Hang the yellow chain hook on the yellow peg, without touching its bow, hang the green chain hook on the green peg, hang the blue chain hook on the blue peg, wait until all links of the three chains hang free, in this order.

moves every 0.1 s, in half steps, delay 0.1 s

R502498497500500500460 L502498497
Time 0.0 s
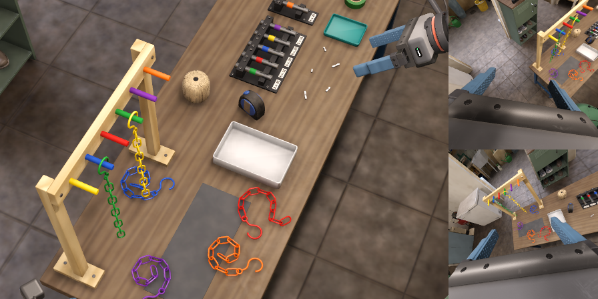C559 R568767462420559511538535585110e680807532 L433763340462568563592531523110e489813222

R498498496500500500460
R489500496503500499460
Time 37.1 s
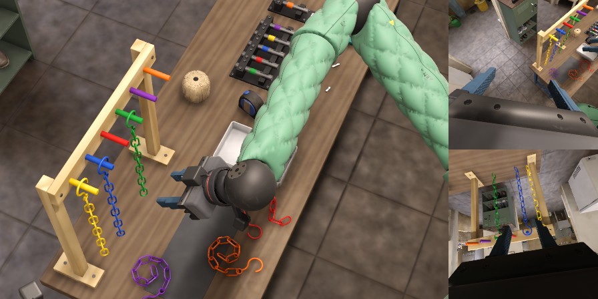C559 R477810416430564531460500408050e573784510 L433763339462568563592531523110e489812221

hold
hold
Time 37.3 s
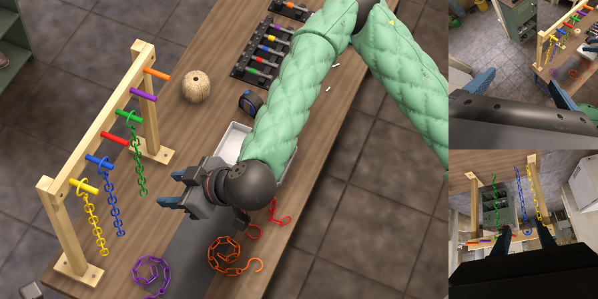C559 R477810416430564531460500408050e573784510 L433763339462568563592531523110e489812221

hold
hold
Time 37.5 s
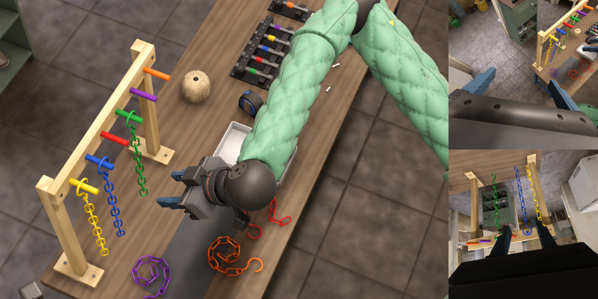C559 R477810416430564531460500408050e573784510 L433763339462568563592531523110e489812221

hold
hold
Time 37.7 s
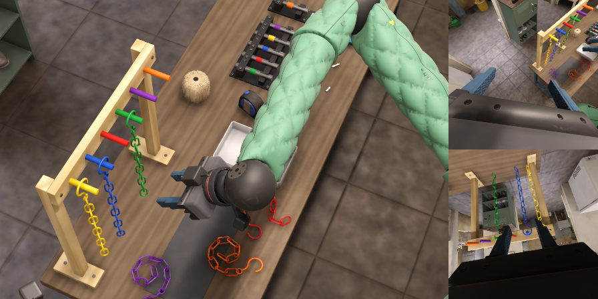C559 R477810416430564531460500408050e573784510 L433763339462568563592531523110e489812221

hold
hold
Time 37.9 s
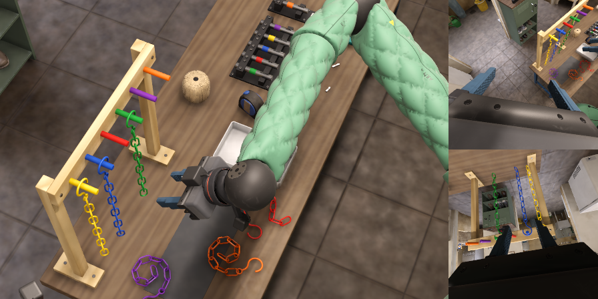C559 R477810416430564531460500408050e573784510 L433763339462568563592531523110e489812221

hold
hold
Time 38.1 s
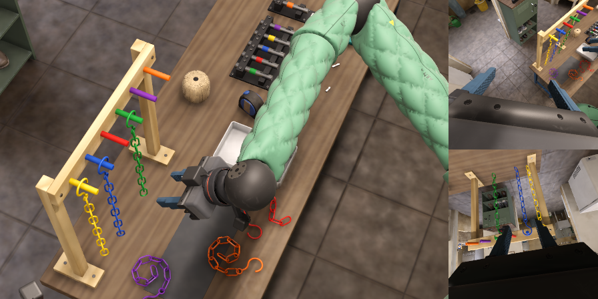C559 R477810416430564531460500408050e573784510 L433763339462568563592531523110e489812221

hold
hold
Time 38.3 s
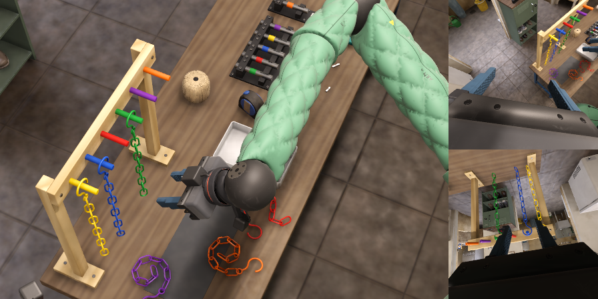C559 R477810416430564531460500408050e573784510 L433763339462568563592531523110e489812221

hold
hold
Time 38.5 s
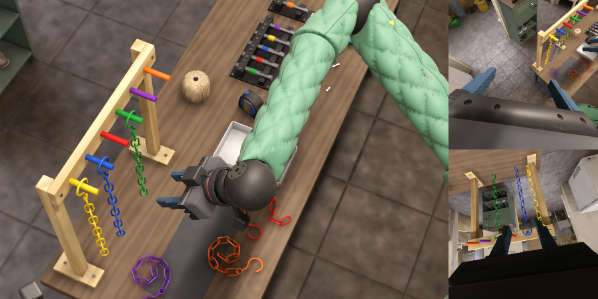C559 R477810416430564531460500408050e573784510 L433763339462568563592531523110e489812221

hold
hold
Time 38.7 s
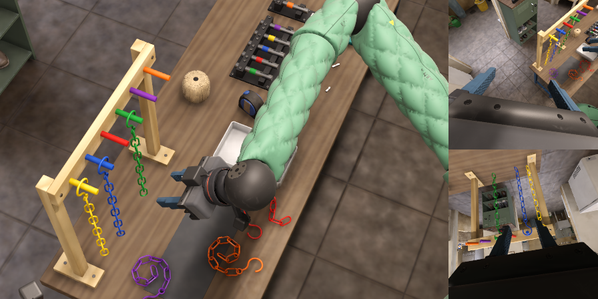C559 R477810416430564531460500408050e573784510 L433763339462568563592531523110e489812221

hold
hold
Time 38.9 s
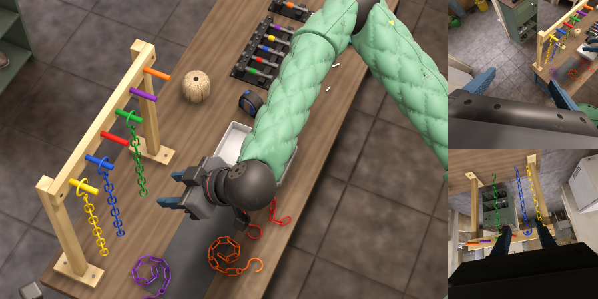C559 R477810416430564531460500408050e573784510 L433763339462568563592531523110e489812221

hold
hold
